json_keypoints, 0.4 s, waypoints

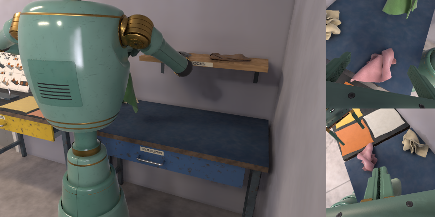R 424 -31 1137, 30 60 -74, 90 -45 0, 3. L 429 238 987, 8 -70 -71, -99 -11 0, 110. Base. Camera -892 -528 1390, 91 18 -36, 20 -98 2
{"right": {"points": [388.1, -103.1, 1226.0, 414.1, -26.0, 1137.1, 434.4, -36.1, 1137.1]}, "left": {"points": [419.1, 321.3, 1072.3, 364.4, 230.4, 986.5, 493.4, 244.9, 987.1]}, "base": [0.0, 0.0, 0.000]}

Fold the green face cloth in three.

{"right": {"points": [388.2, -103.2, 1226.1, 415.0, -26.5, 1137.2, 433.3, -35.6, 1137.2]}, "left": {"points": [419.1, 321.3, 1072.3, 364.3, 230.4, 986.6, 493.5, 245.0, 987.1]}, "base": [0.3, 0.2, 0.000]}
